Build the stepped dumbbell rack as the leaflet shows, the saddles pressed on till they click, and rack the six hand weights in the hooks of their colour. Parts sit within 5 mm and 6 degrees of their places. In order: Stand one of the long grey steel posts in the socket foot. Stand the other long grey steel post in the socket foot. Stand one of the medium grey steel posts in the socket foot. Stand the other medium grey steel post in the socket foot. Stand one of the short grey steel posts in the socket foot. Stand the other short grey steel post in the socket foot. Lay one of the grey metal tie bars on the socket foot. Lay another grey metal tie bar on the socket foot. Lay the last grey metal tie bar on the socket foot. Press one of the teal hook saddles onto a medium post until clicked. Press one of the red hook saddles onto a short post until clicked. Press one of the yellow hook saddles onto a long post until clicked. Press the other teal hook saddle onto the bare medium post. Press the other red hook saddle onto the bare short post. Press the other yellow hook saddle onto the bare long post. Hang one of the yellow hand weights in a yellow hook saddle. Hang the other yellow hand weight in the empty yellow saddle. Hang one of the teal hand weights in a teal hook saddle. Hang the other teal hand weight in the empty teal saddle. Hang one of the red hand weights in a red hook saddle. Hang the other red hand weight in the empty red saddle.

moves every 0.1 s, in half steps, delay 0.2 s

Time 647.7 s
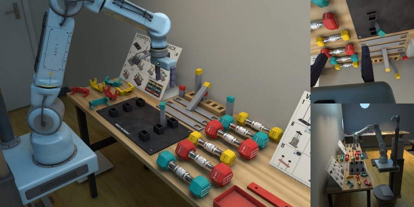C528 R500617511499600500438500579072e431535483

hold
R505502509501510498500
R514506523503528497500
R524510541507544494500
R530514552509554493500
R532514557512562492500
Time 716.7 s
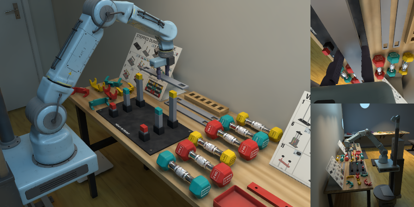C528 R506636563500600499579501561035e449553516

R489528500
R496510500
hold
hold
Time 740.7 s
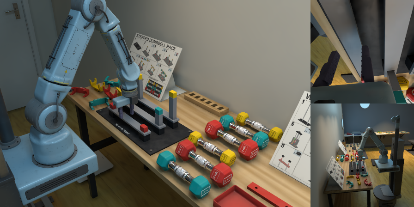C528 R467670540499600501579501561046e440547515

R441478594522506514476
R434494605522506516500
R434500607522506516500e520516519
R435506603522506516500
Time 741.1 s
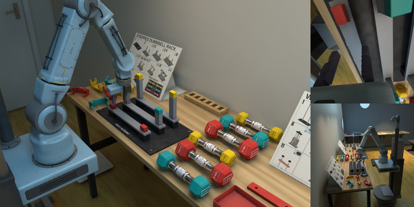C528 R457662557490598516582499558041e436543510

R437512604523506516500
R438524602523506516500
R445536590522506516500
R460546564519506512500
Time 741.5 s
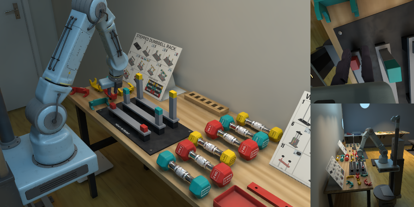C528 R443663580480593531584500554022e441548516

R479548535513504510500
R492530514
R498512504
hold
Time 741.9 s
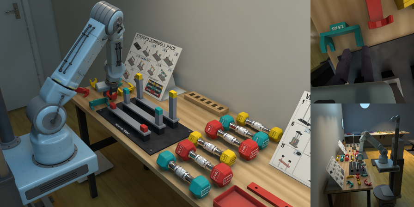C528 R436672591474587542586501551022e453560523

hold
hold
hold
R494518508
R489536517
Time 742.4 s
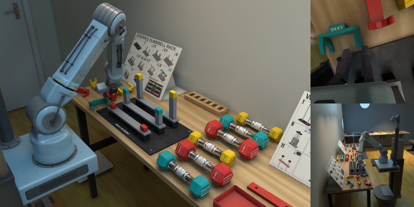C528 R436673592474587542586501551022e455561523

R486546522
R486544522
R487536516
R492522510
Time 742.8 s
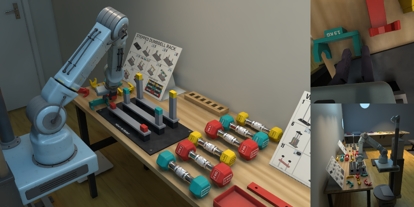C528 R434679594474587542586501551022e458567528

R495508502
R497504501
hold
R500500500500500500478
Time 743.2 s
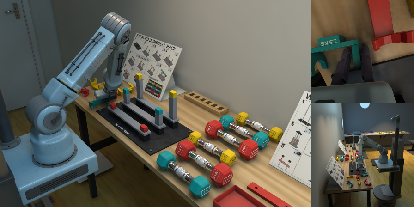C528 R432684597474587542586501551022e459572532

hold
hold
hold
hold
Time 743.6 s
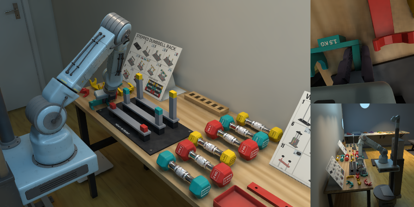C528 R432685597474587542586501551014e459572532

hold
hold
hold
R500476496503492493500
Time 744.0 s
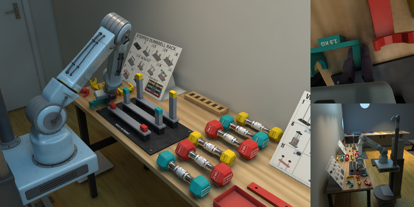C528 R432685597474587542586501551011e459572532

R497452488506484481500
R494438478508476466500
R495438472510468456500
R495436470507464453500
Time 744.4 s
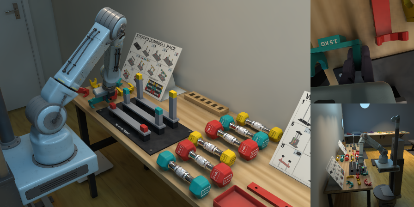C528 R431678595479588543581491558011e455566530

R496434468506462450500
R498436469504462450500
R503440467501464451500
R505446467498466454500
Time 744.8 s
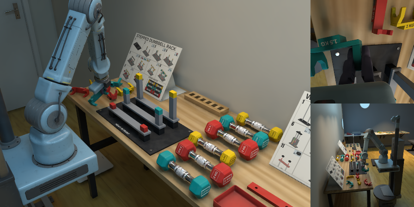C528 R430664589498589545554463576011e435550524

R509454469496470457500
R517460470496472459500e426476469
R522464473494472458500e441482471
R531468474492472458500e447486478
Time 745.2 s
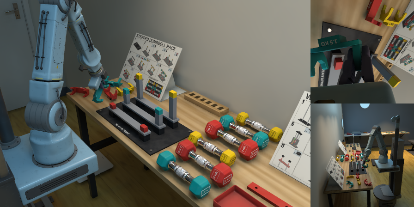C528 R432653582517587546519451585011e413540517

R534468486491472459500e452492486
R540466497490472457500e455498494
R549466512486470455500e453504508
R557466524483468452500e452512527
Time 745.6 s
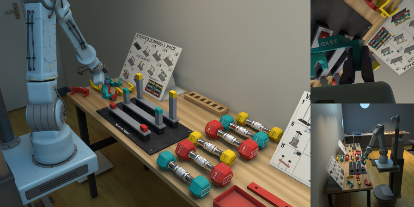C528 R438645578532582546485456589011e402537511

R556480528482470449500e458520543
R547502526480472448500e468528556
R535522521481474453500
R521540513483480463500
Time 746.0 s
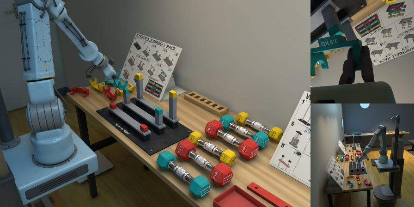C528 R450640582550573546453478585011e393539516

R507534503490488476500
R502516501496494490500
hold
hold
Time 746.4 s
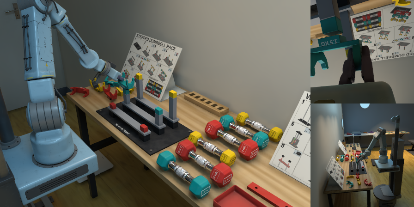C528 R454646584560565546439500579011e389545528

hold
R500504500
R501508503
R503510503
R503510503501500498500
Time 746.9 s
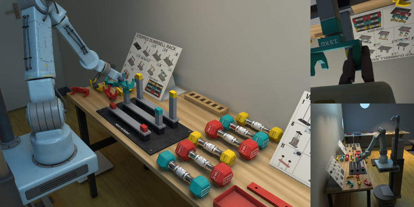C528 R454647584560565546439500579011e389546528

R501510503
R499512502
R499514502
R501518503
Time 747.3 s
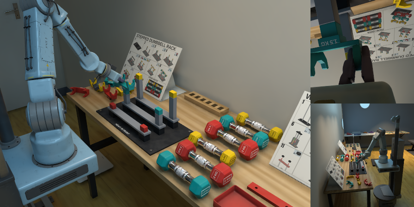C528 R454649585561564547439500579011e390547531

R502512501
R499510497
R502514501
R502518501
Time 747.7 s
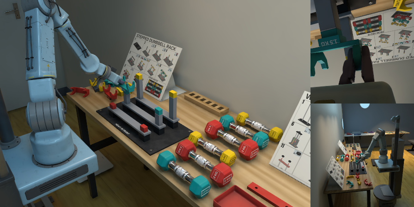C528 R454651585561565546439501579011e390548533

R502522501
R502500501500500500500
hold
hold
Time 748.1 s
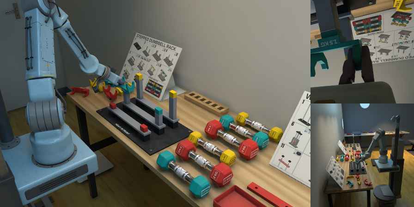C528 R453652585562564546439501579011e390549534

hold
R502502501500500500500
hold
R502498501
R502490501
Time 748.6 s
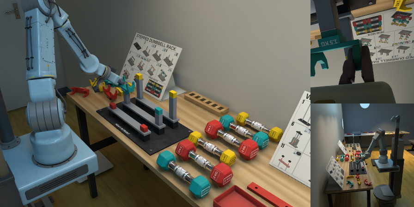C528 R454651585561564546439501579011e390549533

R503482499
R501480498503500499500
R500486500
R500492500
